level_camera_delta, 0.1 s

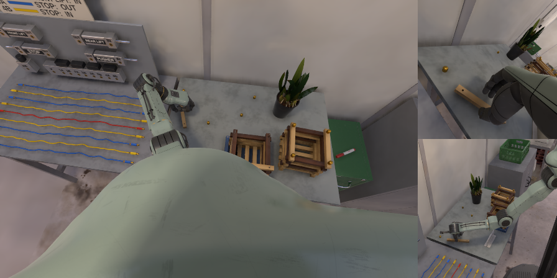R -142 835 585, 1 100 -1, 98 -1 20, 36, tips 19 29 148, 31 84 150, 8 84 149, -14 48 80. Base. Camera 878, 0 90 44, 100 0 0

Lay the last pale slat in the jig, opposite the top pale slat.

R500519502500500500500t500499500i499500500m500500500r500500500
